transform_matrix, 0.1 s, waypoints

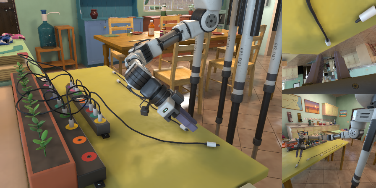R 626 391 71, -58 50 -64, -65 -76 -1, 23. Base. Camera 1079 862 434, -46 -80 -38, -87 49 1
matrix: 0.492 -0.646 -0.583 0.626 -0.412 -0.763 0.499 0.391 -0.767 -0.006 -0.642 0.071; gripper: 0.023
base: 0.000 0.000 0.000

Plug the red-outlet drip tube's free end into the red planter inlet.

matrix: 0.493 -0.646 -0.582 0.594 -0.411 -0.763 0.498 0.420 -0.766 -0.006 -0.642 0.036
base: 0.000 0.000 -0.001
